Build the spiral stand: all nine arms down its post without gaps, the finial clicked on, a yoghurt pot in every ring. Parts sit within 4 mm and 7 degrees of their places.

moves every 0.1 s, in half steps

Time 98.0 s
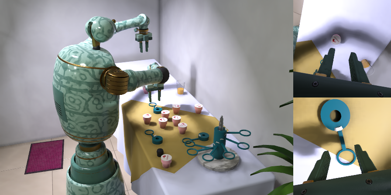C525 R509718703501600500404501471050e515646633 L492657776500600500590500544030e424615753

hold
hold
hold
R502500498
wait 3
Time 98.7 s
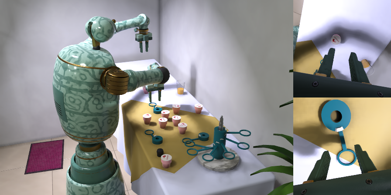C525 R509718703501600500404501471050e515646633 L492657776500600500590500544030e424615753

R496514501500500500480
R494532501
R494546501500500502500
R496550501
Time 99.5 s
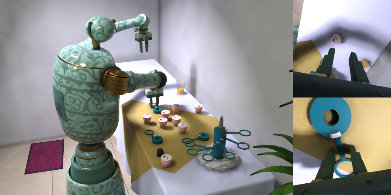C525 R508730703500600500404500471030e511653634 L492656776500600500590500544030e424615753

hold
R500500500500500500470
hold
hold
hold
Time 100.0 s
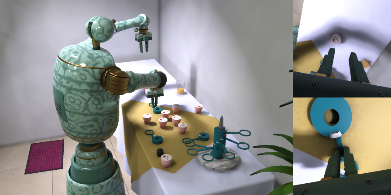C525 R508730703500600500404500471009e511653634 L492657776500600500590500544030e424615753

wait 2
R502488498
R507472493500504500500
R521450482500510500500
R536432467500516500500
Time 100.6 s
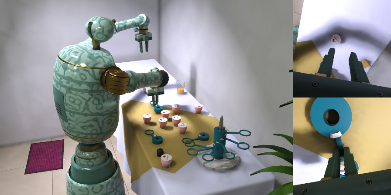C525 R510725701500600500403500475009e515650632 L492657777500600500590500544030e424615753

R555424449500522500500
R571422436498528500500e564458431
R582422429498532500500
R586426427498534500500
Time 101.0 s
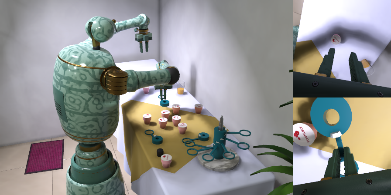C525 R524709689500600501400500493009e529640618 L492657776500600500590500544030e424615753

R587428422498536500500
R587428422498536500500
R587428422498536500500
R587430422498534500500
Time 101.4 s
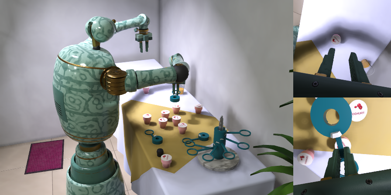C525 R542694673500600501402500519009e537631601 L492657776500600500590500544030e424615753

R587428422498534500500
R585430425498534500500
R587430424498536500500
R585430425500536498500
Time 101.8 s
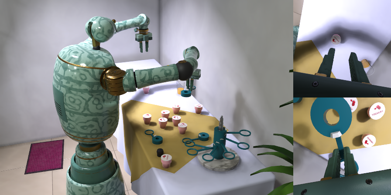C525 R561679657499600500410499544009e539623588 L492657776500600500590500544030e424615753

R577436432500532498500
R564446443498526500500
R547460458498518500500
R530474474500512500500
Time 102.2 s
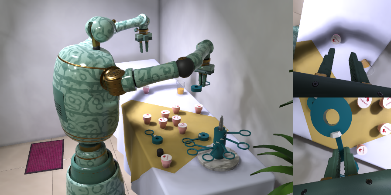C525 R575668644500600500420499560009e539617582 L492657776500600500590500544030e424615753

R514486487500506498500
R503494495
R498498498498500500500
hold
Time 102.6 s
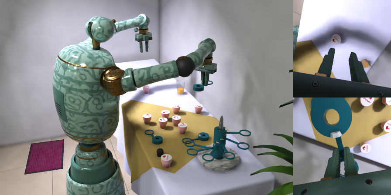C525 R576666643500600500422500563009e539616581 L492657776500600500590500544030e424615753

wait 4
R496498501
hold
hold
hold
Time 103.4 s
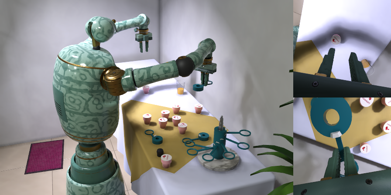C525 R576666643500600500422500562009e539616581 L492657776500600500590500544030e424615753

B500498495
B500494482
B501488464
B501483449
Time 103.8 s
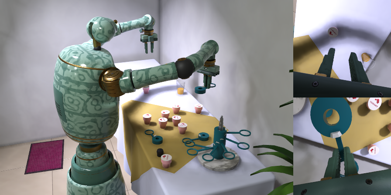C525 R579666629500600500427500568009e538616573 L505657768501600499593500537030e433615750

B501480440
B500480439
B500482444
B500486458
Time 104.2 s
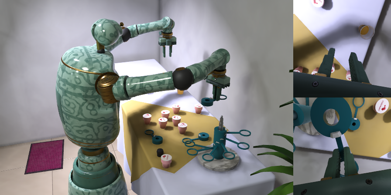C525 R583666593500600500439500579009e533616545 L533656742500600500598500521030e460615738

B501491474
hold
hold
hold
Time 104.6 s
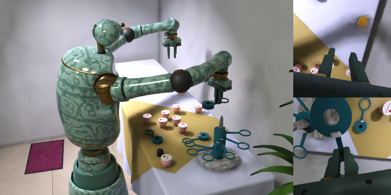C525 R583666587500600500441500581009e530616537 L537657739500600500598500518030e466615734

hold
hold
hold
hold
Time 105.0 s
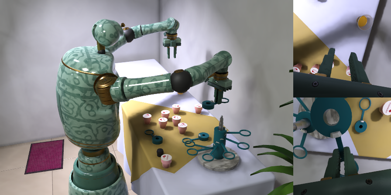C525 R583666587500600500442500581009e530616538 L538657738500600500598500518030e466615734

R510498486
R524498467
R542498441
R553500427
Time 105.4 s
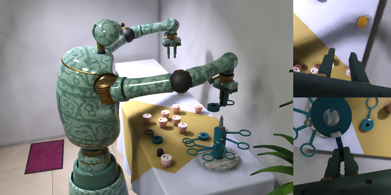C525 R590666578499600500441499581009e530616537 L537657738500600500598500518030e466615734

R547504434
R534512453
R518526476
R505538493
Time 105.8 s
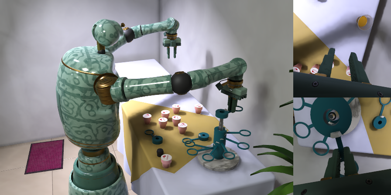C525 R596671570500600500441500581009e531618538 L537657738500600500598500518030e466615734

R500540498
R498532498
R498518500
R498504500
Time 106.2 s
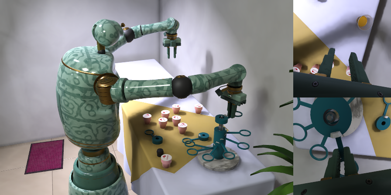C525 R596676570500600500442500581009e531622537 L537657738500600500598500518030e466615734

hold
hold
R498504498
R498510498
R498520498
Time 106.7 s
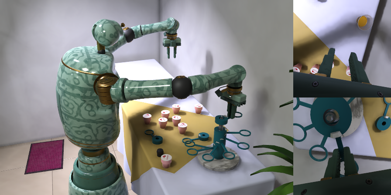C525 R596678570500600500441500581009e531623537 L537657738500600500598500518030e466615734

R498528498
R498530498
R498526498
R498522500
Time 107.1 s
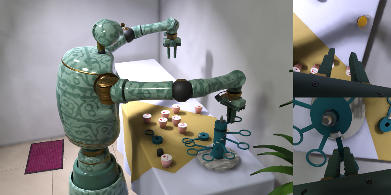C525 R596684569500600500442500581009e532626536 L538657738500600500598500518030e466615734

R498520500
R498514500
R498508500500500500500
hold
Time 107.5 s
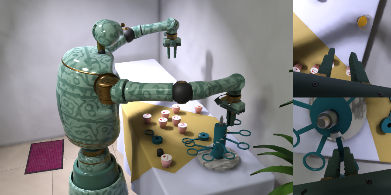C525 R596687570500600500441500581009e532628536 L537656738500600500598500518030e466615734

R498502500
hold
hold
R500502498500500498521
hold
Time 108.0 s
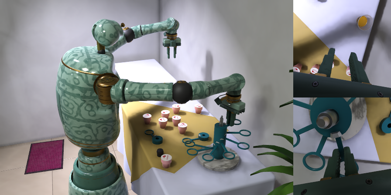C525 R596688570500600499441501581024e532628536 L537657738500600500598500518030e466615734

hold
R498498500
R498496500
R500492500
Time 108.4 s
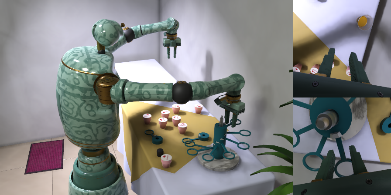C525 R596688569501600499441501581030e532628536 L537657738500600500598500518030e466615734

R503484504
R507476507502500500500
R509470513502498500500
R503472518500494500500
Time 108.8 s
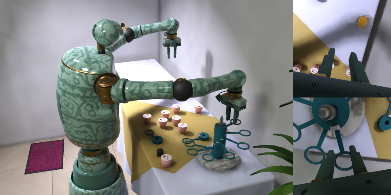C525 R597683571501600500440500580030e532626538 L537656738500600500598500518030e466615734

R482480526500488500500
R453492531500478500500
R422508537500466500500
R398524544500458500500
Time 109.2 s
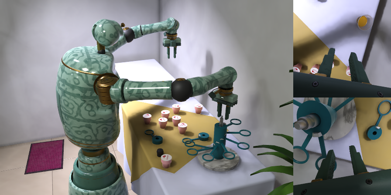C525 R586683579501600500426501567030e531624534 L537656738500600500598500518030e466615734

R385536546500454500500
R383544547500454502500
R381550547500454502500
R383550547500454502500
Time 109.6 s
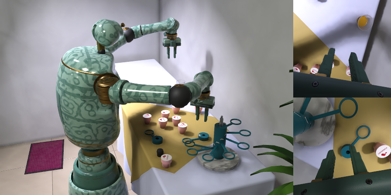C525 R562692589502600500408502539030e529627526 L537657738500600499598500518030e466615734

R381552547500452502520
R381552547500452502500
R383550547500454502500
R383550547500454502500
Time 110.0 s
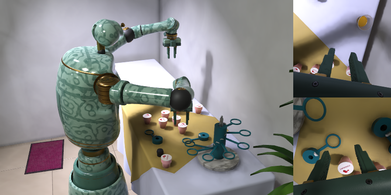C525 R537703599501600500400501505050e530632528 L537656738500600500598500518030e466615734

R383550547500454502500
R383550547500454502500
R389546546500456500500
R398542542500460500500
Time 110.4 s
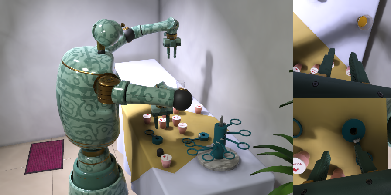C525 R513713610501600499404501472050e533638541 L537657738500600500598500518030e466615734

R419534532500468502500
R443522521502478502500
R468512512502488502500
hold
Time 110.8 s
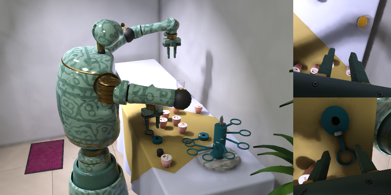C525 R503718614501600500409501459050e533643551 L537656738500600500598500518030e466615734

hold
R500498500500500500500
hold
R500508500500500500480
R499526504
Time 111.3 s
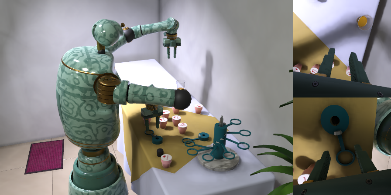C525 R503719614501600500409501459050e533643552 L537656738500600500598500518030e466615734

R499542506
R499552504500498500500
R500548500
R500532498
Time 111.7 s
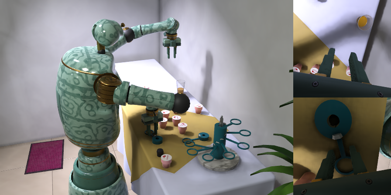C525 R503729615500600500409500458030e532650553 L537657738500600500598500518030e466615734

R498512500
hold
R500502500
R500502500500500500470
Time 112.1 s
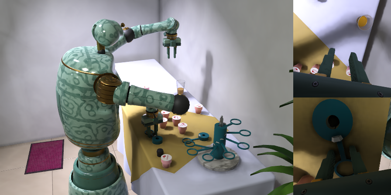C525 R503730615500600500409500458030e532651554 L537656738500600500598500518030e466615734

hold
hold
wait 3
R502490498500502500500
R507474495500504500500
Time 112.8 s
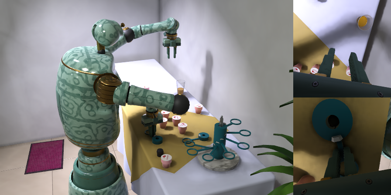C525 R503730615500600500409500458009e532650553 L537657738500600500598500518030e466615734

R522452488500508500500
R539432478500512500500
R559420466500518500500
R573416458498522500500
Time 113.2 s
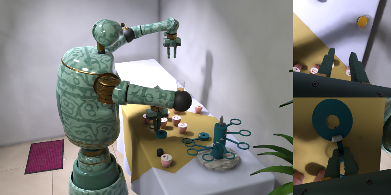C525 R511717610500600501406500467010e533641544 L537656738500600499598500518030e466615734

R585414453498526500500
R588414451498528498500
R590416448500528498500
R590416448500528498500
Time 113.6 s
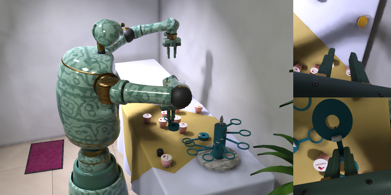C525 R529698600500600501401500486010e530629529 L537657738500600499598500518030e466615734

R590416450498528500500
R590416450498528500500
R590416450498528500500
R588418451498528498500
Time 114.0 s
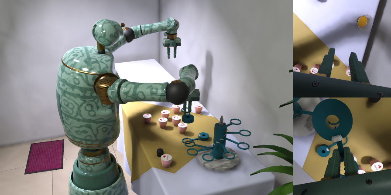C525 R549681589500600501400500507010e525620521 L537657738500600500598500518030e466615734

R579426456498526498500
R568436463498522498500
R548456475498514498500
R530472484500508498500
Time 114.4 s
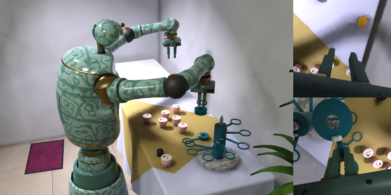C525 R563667581500600500403500522010e524614520 L537657738500600500598500518030e466615734

R513486491500504498500
hold
hold
hold
hold
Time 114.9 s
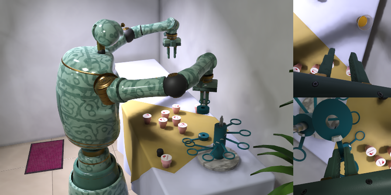C525 R565666580501600500403501524010e524613520 L537657738500600500598500518030e466615734

R516500497
R537500491498500502500
R566500483
R586502480
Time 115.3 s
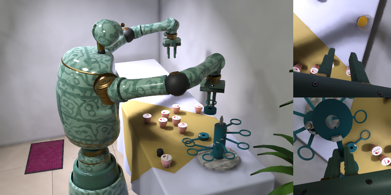C525 R575666577499600500403499524009e525613524 L537656738500600500598500518030e466615734

R580504481
R559506487
R531512492
R511518496
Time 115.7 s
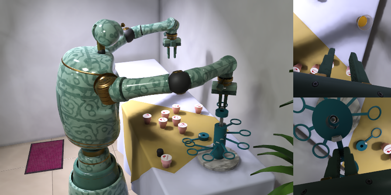C525 R586669575500600500403500524009e528614531 L537657738500600500598500518030e466615734

R502518498
R498516500
R498508500
R498502500
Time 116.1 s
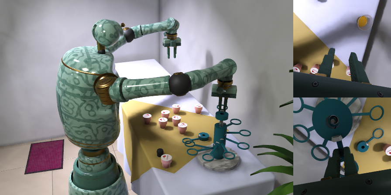C525 R586672575500600500403500524009e529616531 L537657738500600500598500518030e466615734

hold
hold
R498502498
R498510498
R498520498
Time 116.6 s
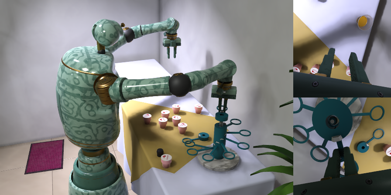C525 R586673575500600500403500524009e529617530 L537657738500600500598500518030e466615734

R498528498
R498530500
R498528500
R498524500
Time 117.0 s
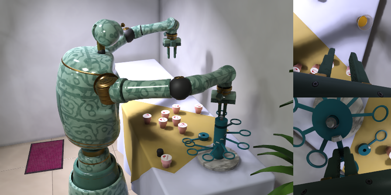C525 R586680575500600499403500524010e529620530 L538657738500600500598500518030e466615734

R498518500
R498512500
R498508500
hold
hold
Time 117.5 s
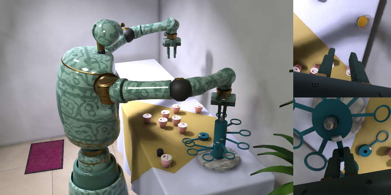C525 R586682575500600499403500524009e530622530 L537656738500600500598500518030e466615734

hold
R498504500502502500521
hold
hold
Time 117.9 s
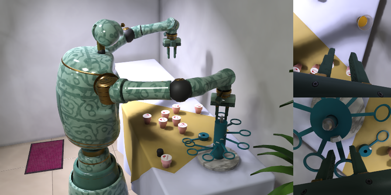C525 R586683575500600500403500524030e529622530 L537657738500600500598500518030e466615734

hold
R500496498
R500492498
R500488502
R499482504
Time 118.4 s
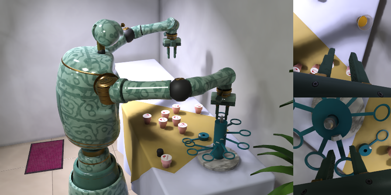C525 R586682575500600500403500525030e529622530 L537656738500600500598500518030e466615734

R500478510
R503476514
R501478518500496500500
R500478520500492500500
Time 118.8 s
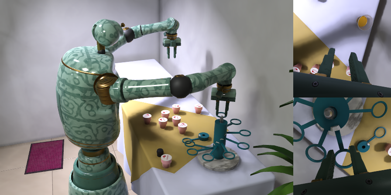C525 R586677578500600500403500523030e530620532 L537657738500600500598500518030e466615734

R494482522500480500500
R484488525500462500500
R475496527500444500500
R467500529502432500500
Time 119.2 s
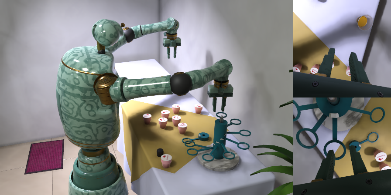C525 R583675584500600500400500491030e530617534 L537657738500600500598500518030e466615734

R463508529502424500500
R463518529500420500500
R463534531500420500520
R462554534500418500500
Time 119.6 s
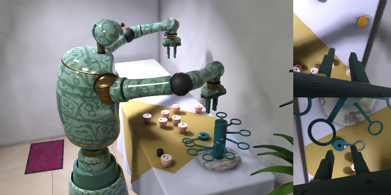C525 R575681591501600500422501437049e530618534 L537657738500600500598500518030e466615734

R461572532500418500500
R461586530500420500500
R461594532500420500500
R461594532500420500500
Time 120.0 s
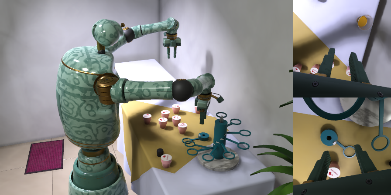C525 R567699597500600500471500404050e532625536 L537656738500600500598500518030e466615734

R463590531502424500500
R466582527502432500500
R474564521500446500500
R482542514500462500500
